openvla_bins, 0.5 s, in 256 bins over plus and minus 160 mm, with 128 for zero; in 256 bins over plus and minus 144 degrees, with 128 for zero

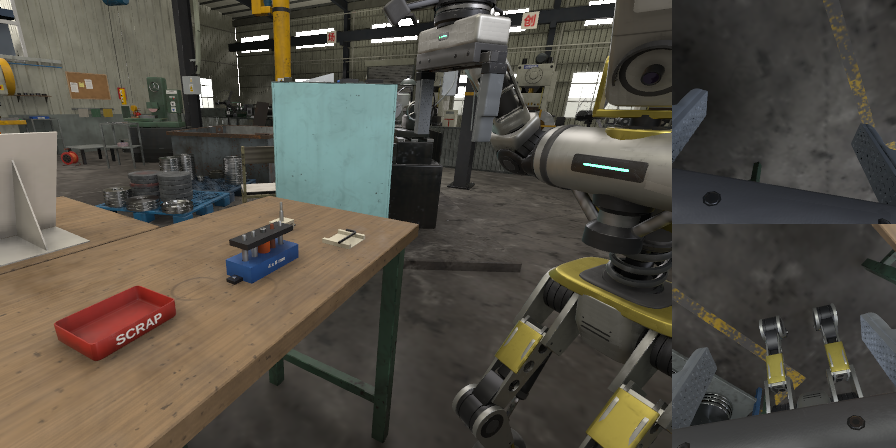R 149 -127 454, -2 95 33, -36 -31 88, 110. L 378 5 110, -2 95 32, 36 31 -88, 110. Base. Camera 1181, 2 -95 -32

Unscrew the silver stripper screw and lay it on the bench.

128 127 129 128 128 128 255 127 128 128 128 128 128 255 168 125 120
